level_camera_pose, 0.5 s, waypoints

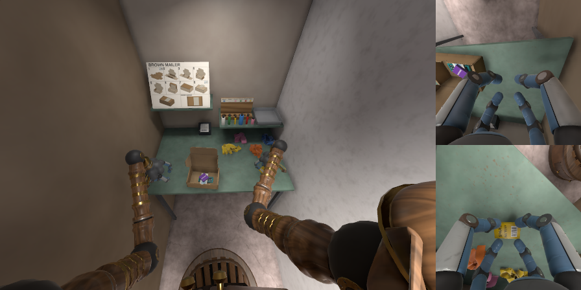R 339 907 590, -7 99 11, -99 -8 13, 51, tips 0 -35 177, 35 -2 178, -2 35 177, -34 2 177. L -344 827 492, 19 95 24, -72 30 -62, 44, tips 0 32 179, 32 0 179, 0 -31 179, -32 0 179. Base. Head -8 47. Camera 973, 0 74 67, 100 0 0
R585727397493599511401492513051t500500500i500500500m500500500r500500500 L414707373519595524428530438044t500500500i500500500m500500500r500500500 B500500500 E500500

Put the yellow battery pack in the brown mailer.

R585721397489598515402487513035t500504499i492503497m502494497r506498497 Lt500501500
